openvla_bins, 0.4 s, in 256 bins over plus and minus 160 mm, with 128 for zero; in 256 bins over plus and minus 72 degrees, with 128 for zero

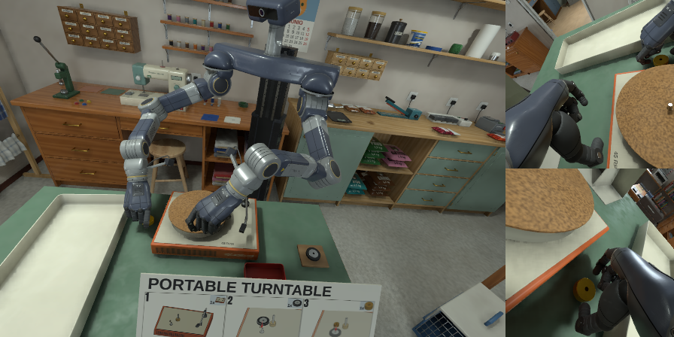R -358 171 764, -15 82 55, 34 57 -75, 32, tips 16 14 108, 16 79 109, 6 43 74, -10 40 65, -21 39 58. L -120 154 614, -19 76 62, 83 -21 51, 38, tips 15 -10 114, 15 -83 115, 6 -44 75, -9 -40 66, -22 -39 60. Base. Camera 634, 14 -82 -56

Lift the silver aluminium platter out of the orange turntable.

155 82 114 117 132 121 101 127 125 133 128 131 133 128 128 128 128 128 128 128 128 129 134 137 139 151 122 142 102 128 128 128 128 128 128 128 128 128 128 128 128 128 128 128 128 128 128
